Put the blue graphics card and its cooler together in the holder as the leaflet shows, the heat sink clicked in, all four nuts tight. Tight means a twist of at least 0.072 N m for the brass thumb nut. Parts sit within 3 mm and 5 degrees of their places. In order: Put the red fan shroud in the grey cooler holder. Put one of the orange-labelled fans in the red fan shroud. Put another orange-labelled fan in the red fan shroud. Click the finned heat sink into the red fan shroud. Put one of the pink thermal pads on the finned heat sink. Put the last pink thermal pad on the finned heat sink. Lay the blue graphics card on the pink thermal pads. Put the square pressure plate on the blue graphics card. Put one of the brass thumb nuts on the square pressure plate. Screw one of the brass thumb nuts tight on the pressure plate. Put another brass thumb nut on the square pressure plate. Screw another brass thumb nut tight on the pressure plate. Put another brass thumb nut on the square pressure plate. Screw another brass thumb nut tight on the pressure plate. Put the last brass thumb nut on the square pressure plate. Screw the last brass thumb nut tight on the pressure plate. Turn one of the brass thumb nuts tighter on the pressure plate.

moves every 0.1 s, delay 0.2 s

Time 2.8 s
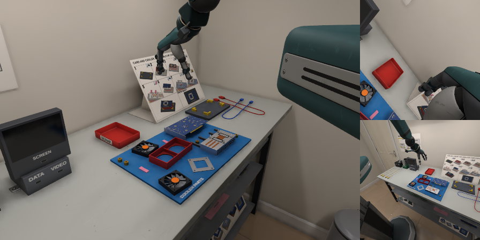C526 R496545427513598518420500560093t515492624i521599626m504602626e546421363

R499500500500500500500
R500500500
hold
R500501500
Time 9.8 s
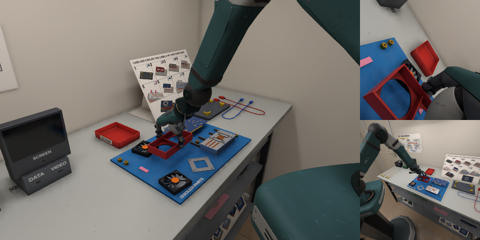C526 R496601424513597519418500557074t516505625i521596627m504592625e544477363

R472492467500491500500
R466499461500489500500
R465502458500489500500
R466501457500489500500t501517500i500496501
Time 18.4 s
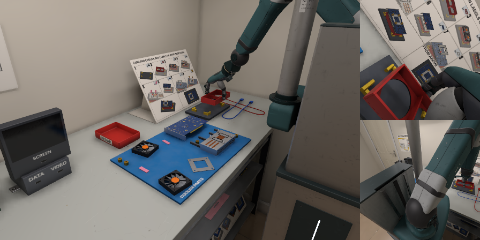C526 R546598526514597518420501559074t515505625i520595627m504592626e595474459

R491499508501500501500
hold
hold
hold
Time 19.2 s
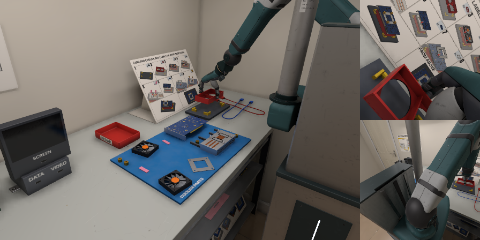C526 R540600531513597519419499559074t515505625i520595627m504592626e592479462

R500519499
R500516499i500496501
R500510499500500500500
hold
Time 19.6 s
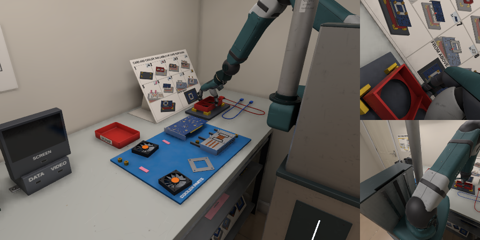C526 R539610531513597519419499559074t515505625i520595627m504592626e589486466

R500500500
hold
Rt500513500i500496501m500493499
Rt500505500i500499500m500498500
Rt500499500i500501500m500501500
Rt500497500i500501500m500503500
Rt500496500m500506500
Rt500489500i500505499m500511500
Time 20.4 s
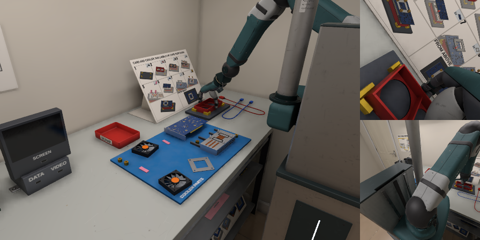C526 R539611531513597519419499559077t515503624i521597627m504592626e588487466

Rt500489500i501507498m500508500
hold
Rt500498500
Ri500502499
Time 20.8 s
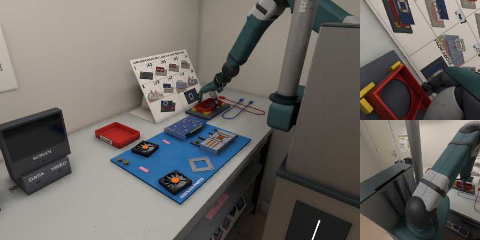C526 R539612531513597519419499559094t515493624i521601626m504602626e588488466

Ri500499500
hold
Ri500501500
R500498500
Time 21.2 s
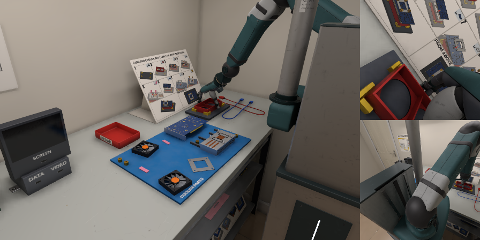C526 R539612531513597519419499559096t515491624i521602625m504602626e588488466

R500490500i500503499
R500481500
R500474499
R501472499
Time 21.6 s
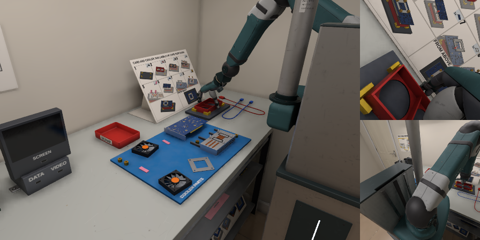C526 R539610531513597519419499559096t515491624i521602626m504602626e589487466

R500474500
R500480500
R500489500
R501496500
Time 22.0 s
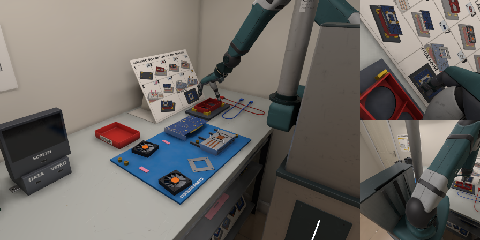C526 R539599531513597519419499559095t515491624i521600626m504602626e592480462

hold
hold
R500500500
Ri499503499m500494500
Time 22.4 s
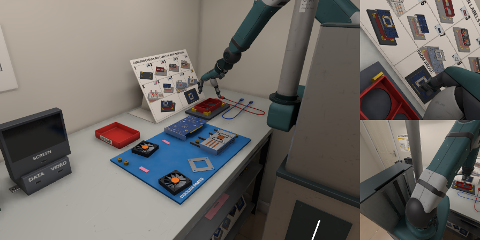C526 R539596531513597519419499559095t515491624i521600626m504602626e593478461

Rt500499500i497504499m500471493
Rt500497499i495505498m501448472
Rm502451456
Rm499471460
Ri498505498
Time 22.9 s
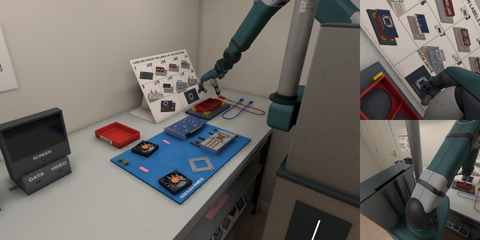C526 R539596531513597519419499559078t515489624i519603625m507562610e592478461

Ri498502499m501498490
Rm501500495
hold
R499500498t500509501i499494501
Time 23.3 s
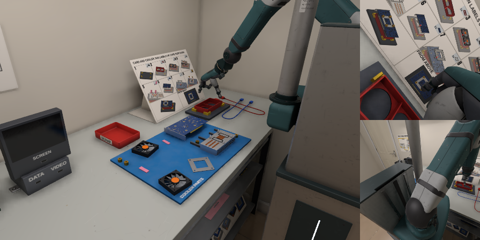C526 R539596531513597519419499559071t515488623i516604624m506544577e592478461

R495501489500498500500
R491501479500497500500t500508501
R486502467499495500500i500501499
R482504460498494500500
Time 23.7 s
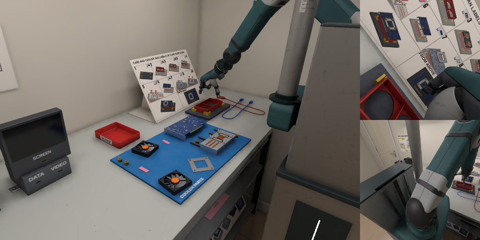C526 R538597528513597519418499558059t515496624i515595627m506544575e592478460

R481504457499494501500
R482504459499494501500i500504498
R485503466499495500500
R488502476499496500500t500503501i500505499m500500499
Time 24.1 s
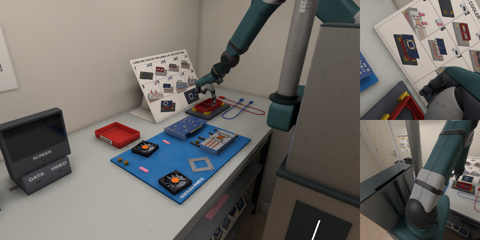C526 R531598512510598519414499551056t515498624i515593627m506544575e589475454

R493501487499498500500t500510501i500499500m500500497
R497500494t500499500i500503499m500499500
Rt500497499m500500501
Rt500497499
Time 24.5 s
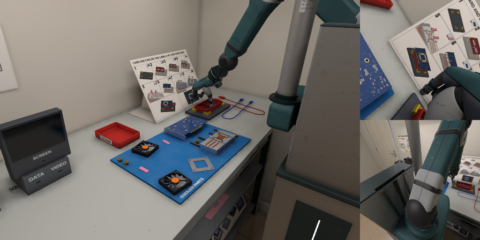C526 R527599504509598518411500546051t515503625i515594627m506544573e586474451

Rt500498499i500500499
Rt500505501i500496501m500500499 B495500500
Rt500498500i500499499m500500499 B485500500
Rm500499500 B474500500
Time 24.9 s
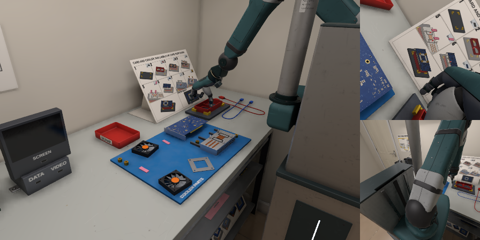C526 R527599503509598518411500546056t515499624i515596626m506544575e586474450

Rm500500501 B464500500
B454500500
Ri500501500 B446500500
B439500500
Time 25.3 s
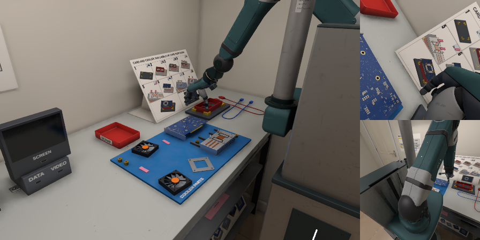C526 R520599494509598518411500546056t515498624i515595625m506543574e581474443

B434500500
B431500500
B430500500
B429500500
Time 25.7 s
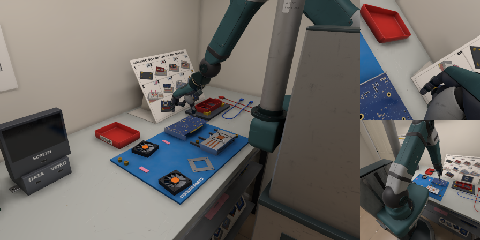C526 R504599474509598518411500546057t515498624i515596625m506544575e566474423

B431500500
B435500500
B440500500
B447500500
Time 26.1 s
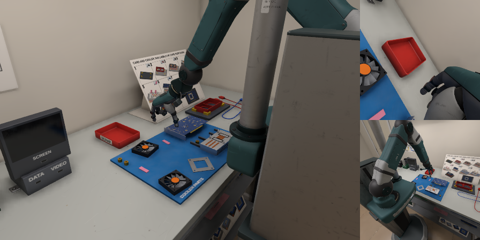C526 R487599451509598518411500546057t515498624i515596625m506544575e548474400

B456500500
B466500500
B476500500
B487500500
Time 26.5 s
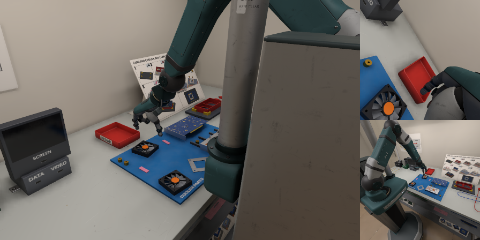C526 R474599434509598518411500546057t515498624i515596625m506544575e534474383

hold
hold
hold
hold
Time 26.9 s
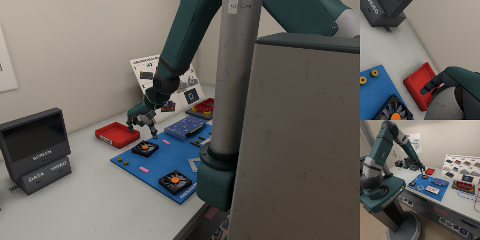C526 R471599430509598518411500546057t515498624i515596625m506544575e530474377

hold
hold
R501512501
R502524502
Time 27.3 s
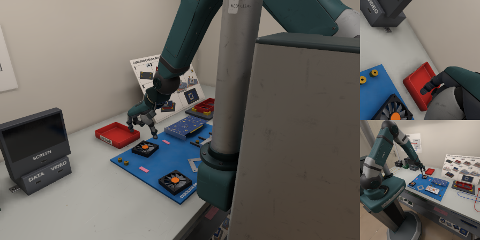C526 R471599430509598518411500546057t515498624i515596625m506544575e530474377

R502528503
R502525502
R501521501
R501518500
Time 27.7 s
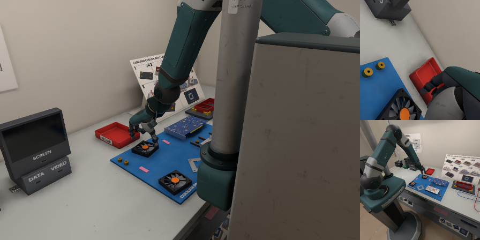C526 R472608431510598518412500547057t515498624i515596625m506544575e527479381

R500512500
hold
hold
hold
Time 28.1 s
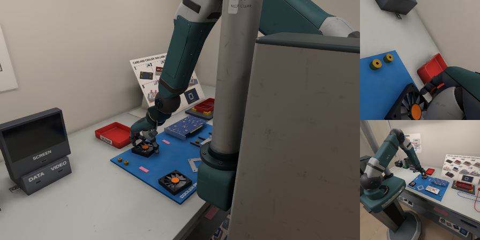C526 R472614432510598518412500547057t515498624i515596625m506544575e525484383

hold
R501500500500500500500t500505500i500494500
hold
Rt500505500i500494500
Rt500505500i500494500
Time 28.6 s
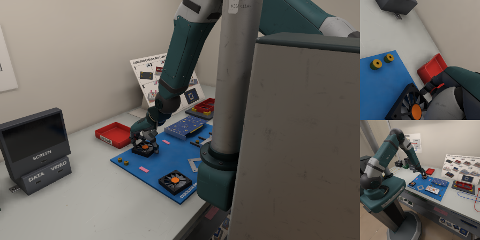C526 R472614431510598518412500547053t515500624i515593625m506544575e525484383

Rt500505500i500494500
Ri500494500
Rt500501500i500498500m500500499
Rt500506500i500494500m500500498
Rt500510500i501490500m500500497
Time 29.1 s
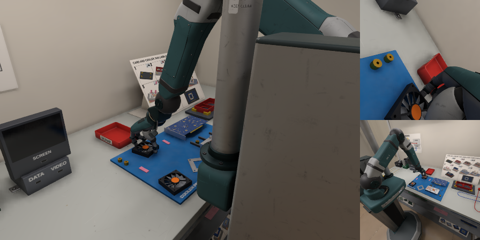C526 R472614431510598518412500547046t515505624i515587625m506544574e525484384

Rt500511500i501489500m500500497
Rt500512500i501488500m500500497
Rm500500497
Rt501512500m500500497
Rm500500497
hold
R500497500m500500497
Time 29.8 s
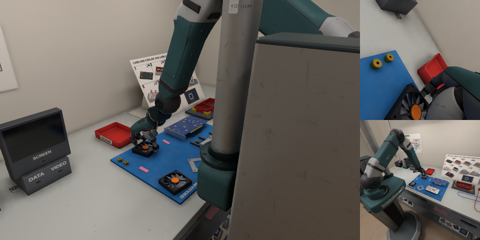C526 R472614431510598518412500547044t515505624i515585625m506544569e525484384

R500487500
R500475500m500500497
R501466500
R502465504500501500500
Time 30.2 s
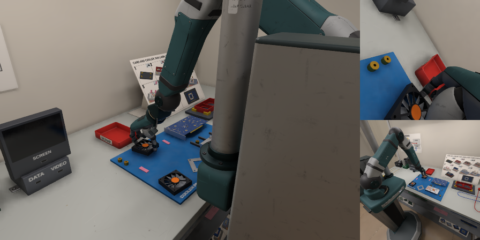C526 R472611432510598518412500547044t515505624i515585625m506544566e525483383

R506472516500503500500m500501498
R511483529500506500500
R516494541500508500500
R518501545500508500500
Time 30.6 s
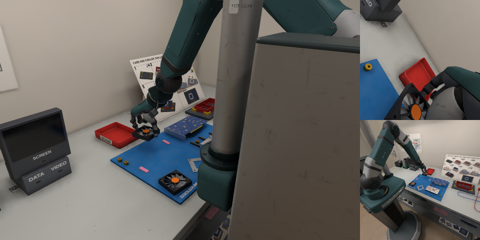C526 R474598435510598518413500549045t515505624i515585625m506544563e531475379

R516503539500507500500
R512502528500505500500
R508501515
R504500506501501500500
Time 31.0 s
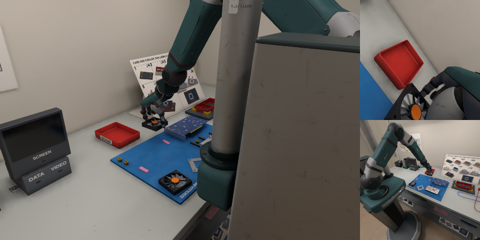C526 R480598452512598516419500558045t515505624i515585625m506545562e534478385

hold
hold
hold
B505500500
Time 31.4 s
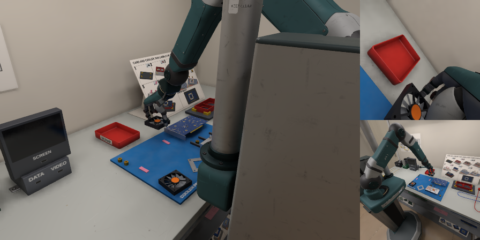C526 R481599454512598516420500560045t515505624i515585625m506545562e535479387

B515500500
B527500500
B537500499
B546500499
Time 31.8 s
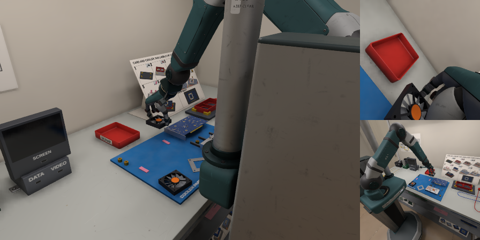C526 R483599457512598517420500559045t515505624i515585625m506545562e536479389

B554500500
B561500500
B566500499
B570500499
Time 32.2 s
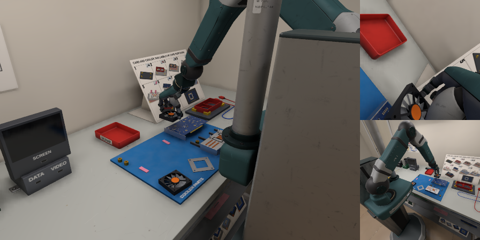C526 R496599473512598517420500560045t515505624i515585625m506545562e548479404

B571500499
B570500499
B567500499
B563500500
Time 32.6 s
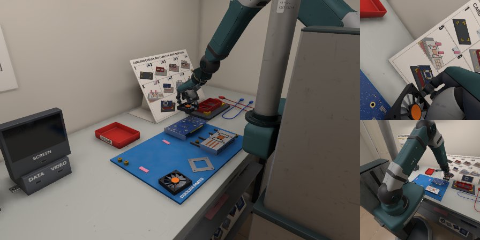C526 R514599496512598516420500560045t515505624i515585625m506545562e565479426

B557500500
B549500500
B540500499
R499499499 B530500500
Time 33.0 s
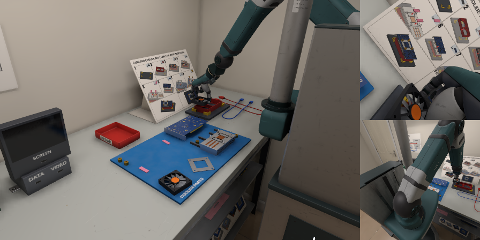C526 R529599517512598516420500560045t515505624i515585625m506545562e581479447

B519500500
hold
hold
hold
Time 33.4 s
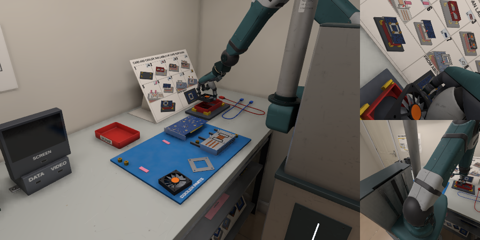C526 R536599526512598516420500560045t515505624i515585625m506545562e589479458

hold
hold
hold
hold
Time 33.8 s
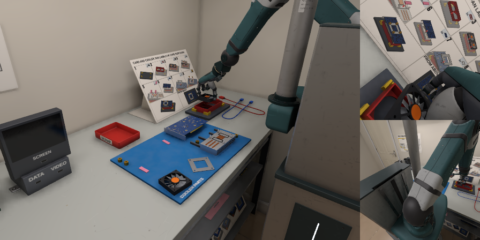C526 R536599525512598516420500560045t515505624i515585625m506545562e590479458

hold
hold
R497506498499500500500
R494512497498500500500
R494515497
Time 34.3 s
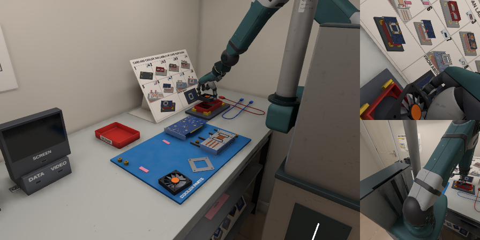C526 R536599525512598516420500560045t515505624i515585625m506545562e590479458

R497513499
R500509499
hold
hold
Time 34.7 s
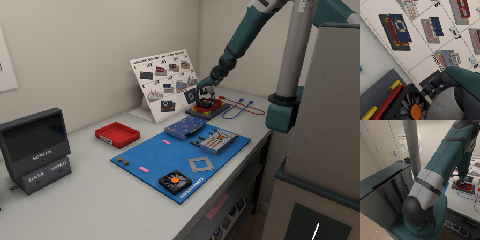C526 R534605524512598515420501560045t515505624i515585625m506545562e587482460

hold
R500500500499500500500
R500500500499500499500
R500502499
R500504499
R499505499499500500500
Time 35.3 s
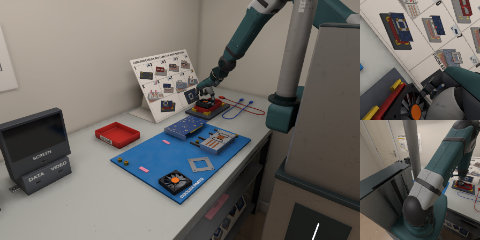C526 R534605524513598514420502560045t515505624i515585625m506545562e587483460

R499505499
Rt502512500
hold
hold
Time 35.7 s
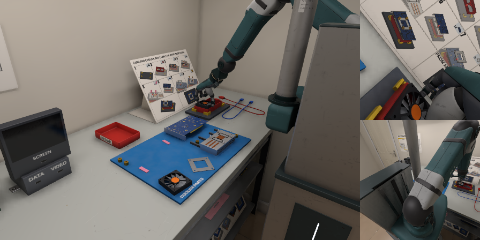C526 R534607524513598513420503560045t515505624i515585625m506545562e586484461

hold
Rt501511500i501491500
Rt500504500i500496500
Rt500499500i500501500
Rt500497500i500503500
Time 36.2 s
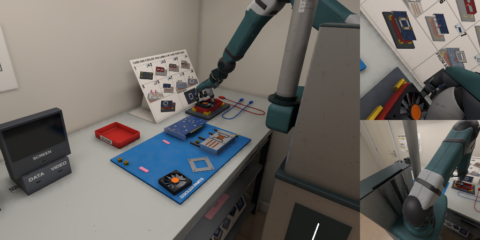C526 R534607524513598513420503560045t516505624i515586625m506545562e586484461

Rt500495500i500505500
Rt500494500i500507500m500499504
Rt499498500i500507500m500499506
R500500500i500503500
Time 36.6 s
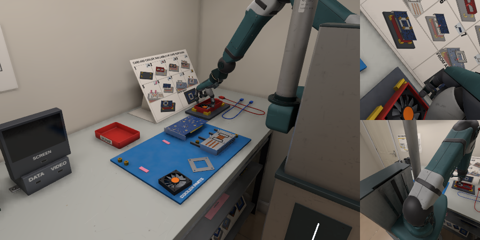C526 R534607524513598513420503560051t516502624i515590625m506545563e586484461

Rm500500506
Ri500499500m500500506
hold
Rm500500503
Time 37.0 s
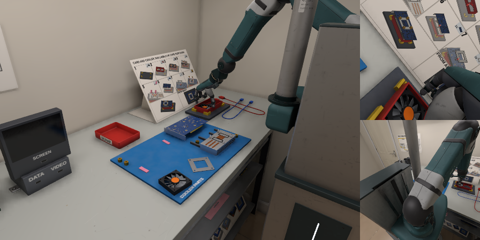C526 R534607524513598513420503560054t515500624i515594625m506544570e586485461

hold
R500499500t500497500i500502500
R500491500
R501480500
R507474498501500500500
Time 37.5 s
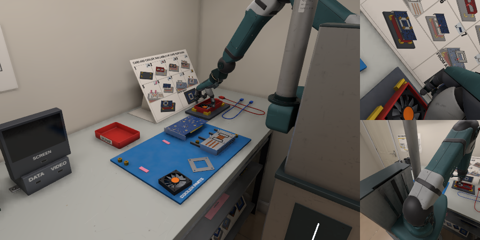C526 R534607524513598513420503560055t515499624i515595625m506544574e586484461

R515475496
R528484492501502499500
R540495489502503499500
R548501487502503499500
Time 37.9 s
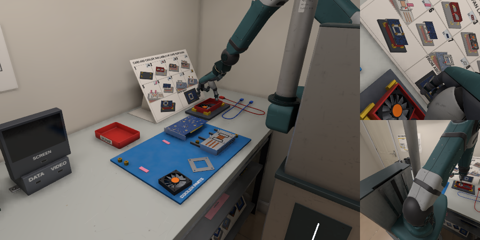C526 R537597523513598514420502560057t515497624i515596625m506544574e590478457

R550502487502503498500
R551502487502504498500
R552503487503504498500
R552503487503505498500
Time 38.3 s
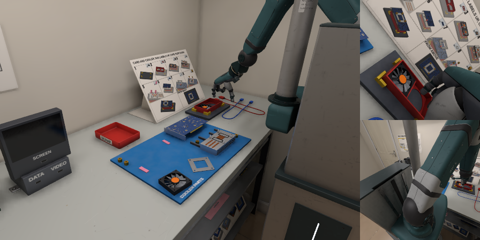C526 R557597517516597517423501564057t515497624i515596625m506544574e598471454

R552502488502506498500
R550502488502506498500
R547502489502506498500
R538502491502505498500
